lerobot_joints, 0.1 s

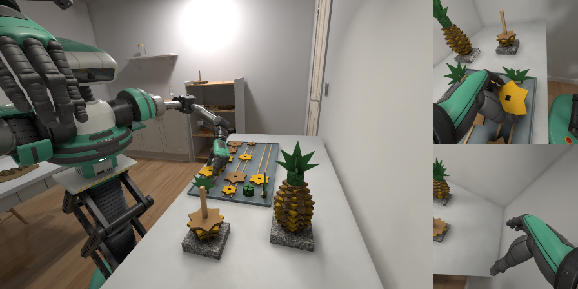R joints 120 47 -69 83 -101 99 -147, 548 -248 429, 0 0 -100, 100 0 0, 96, tips 15 -12 123, 21 106 124, 4 106 125, -13 107 122, -28 104 102. L joints 39 86 -45 112 120 -50 -23, 412 259 63, -25 -33 -91, -77 63 -2, 50, tips 15 -1 125, 15 -89 126, 6 -44 69, -10 -40 61, -21 -40 55. Torso joints 251. Base. Camera 887 -351 468, -54 76 -35, 83 56 -7
{"right_j1.pos": 119.7, "right_j2.pos": 47.5, "right_j3.pos": -69.3, "right_j4.pos": 83.3, "right_j5.pos": -100.8, "right_j6.pos": 98.8, "right_j7.pos": -146.7, "right_grip.pos": 100, "right_thumb_x.pos": 15.0, "right_thumb_y.pos": -12.0, "right_thumb_z.pos": 123.1, "right_index_x.pos": 21.1, "right_index_y.pos": 105.6, "right_index_z.pos": 124.2, "right_middle_x.pos": 4.0, "right_middle_y.pos": 106.3, "right_middle_z.pos": 125.3, "right_ring_x.pos": -12.5, "right_ring_y.pos": 106.7, "right_ring_z.pos": 121.6, "right_little_x.pos": -28.1, "right_little_y.pos": 104.4, "right_little_z.pos": 102.2, "left_j1.pos": 39.3, "left_j2.pos": 85.8, "left_j3.pos": -45.4, "left_j4.pos": 111.8, "left_j5.pos": 119.9, "left_j6.pos": -50.3, "left_j7.pos": -23.3, "left_grip.pos": 52, "left_thumb_x.pos": 15.4, "left_thumb_y.pos": -0.9, "left_thumb_z.pos": 125.0, "left_index_x.pos": 15.3, "left_index_y.pos": -88.7, "left_index_z.pos": 125.7, "left_middle_x.pos": 6.2, "left_middle_y.pos": -43.8, "left_middle_z.pos": 68.7, "left_ring_x.pos": -9.7, "left_ring_y.pos": -39.9, "left_ring_z.pos": 60.9, "left_little_x.pos": -21.1, "left_little_y.pos": -39.7, "left_little_z.pos": 55.3, "t1.pos": 251.0, "forward.pos": 0.0, "left.pos": 0.0, "turn_left.pos": 0.0}

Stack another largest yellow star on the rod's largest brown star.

{"right_j1.pos": 119.6, "right_j2.pos": 47.4, "right_j3.pos": -69.4, "right_j4.pos": 83.2, "right_j5.pos": -100.8, "right_j6.pos": 98.7, "right_j7.pos": -146.7, "right_grip.pos": 100, "right_thumb_x.pos": 14.9, "right_thumb_y.pos": -12.0, "right_thumb_z.pos": 123.1, "right_index_x.pos": 21.1, "right_index_y.pos": 105.6, "right_index_z.pos": 124.3, "right_middle_x.pos": 3.9, "right_middle_y.pos": 106.3, "right_middle_z.pos": 125.3, "right_ring_x.pos": -12.6, "right_ring_y.pos": 106.7, "right_ring_z.pos": 121.6, "right_little_x.pos": -28.2, "right_little_y.pos": 104.3, "right_little_z.pos": 102.2, "left_j1.pos": 46.2, "left_j2.pos": 81.0, "left_j3.pos": -42.3, "left_j4.pos": 110.9, "left_j5.pos": 115.9, "left_j6.pos": -58.7, "left_j7.pos": -15.1, "left_grip.pos": 37, "left_thumb_x.pos": 15.9, "left_thumb_y.pos": -11.9, "left_thumb_z.pos": 125.6, "left_index_x.pos": 15.9, "left_index_y.pos": -78.7, "left_index_z.pos": 126.1, "left_middle_x.pos": 6.2, "left_middle_y.pos": -43.8, "left_middle_z.pos": 66.3, "left_ring_x.pos": -9.7, "left_ring_y.pos": -40.4, "left_ring_z.pos": 58.2, "left_little_x.pos": -21.1, "left_little_y.pos": -40.2, "left_little_z.pos": 53.6, "t1.pos": 251.3, "forward.pos": 0.0, "left.pos": 0.1, "turn_left.pos": 0.0}
